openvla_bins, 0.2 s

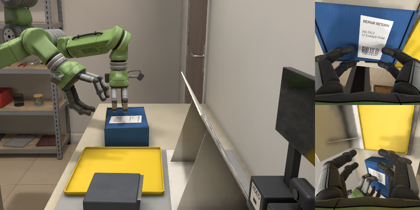R -185 -6 962, 69 72 11, -71 64 30, 50, tips 19 -33 146, 18 33 146, -18 33 146, -18 -33 146. L -139 18 1159, -2 96 28, 15 28 -95, 58, tips 18 38 133, 18 -36 133, -18 -34 132, -18 33 132. Base. Camera 456, 1 -96 -29

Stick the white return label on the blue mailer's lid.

128 128 128 128 128 128 102 128 128 128 128 128 128 128 128 128 128 128 128 134 103 142 131 141 123 103 128 127 127 128 130 127 128 128 128 128 128 128 128 128 128
